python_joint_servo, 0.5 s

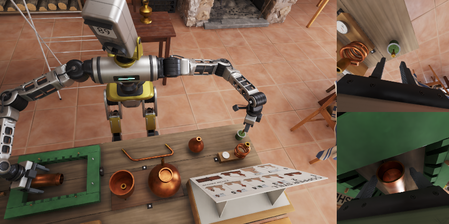R joints 57 70 -66 74 105 -78 -88, 442 -420 24, 2 39 -92, -100 6 0, 89. L joints 134 105 -122 93 -108 92 -140, 315 617 130, 12 16 -98, -78 62 0, 40. Torso joints 358. Base. Camera 770 45 988, -56 15 -81, 15 99 8
right.servo_j([0.987, 1.218, -1.153, 1.295, 1.827, -1.362, -1.544])
right.gripper.move(0.089)
left.servo_j([2.338, 1.830, -2.133, 1.616, -1.882, 1.612, -2.435])
left.gripper.move(0.040)
torso.move(0.358)
base.move(0.000, 0.000, 0.000)

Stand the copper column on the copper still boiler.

right.servo_j([0.985, 1.219, -1.153, 1.296, 1.826, -1.360, -1.544])
right.gripper.move(0.026)
